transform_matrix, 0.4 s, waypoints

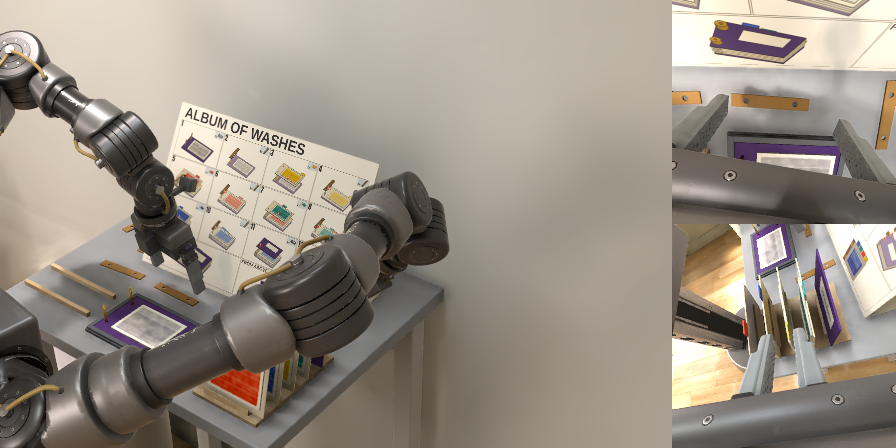R 530 -259 191, -28 67 -68, 96 15 -24, 20. L 513 89 58, 19 0 -98, 1 -100 0, 106. Camera -325 -1206 1136, 57 61 -54, 72 -69 -2
right matrix: 0.058 0.958 -0.282 0.530 0.724 0.155 0.672 -0.259 0.687 -0.243 -0.685 0.191; gripper: 0.020
left matrix: 0.982 0.008 0.189 0.513 0.008 -1.000 0.000 0.089 0.189 0.002 -0.982 0.058; gripper: 0.106

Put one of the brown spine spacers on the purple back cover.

right matrix: 0.053 0.958 -0.283 0.530 0.724 0.158 0.671 -0.258 0.687 -0.240 -0.685 0.191
left matrix: 0.975 0.144 0.170 0.516 0.142 -0.990 0.021 0.105 0.171 0.004 -0.985 0.058
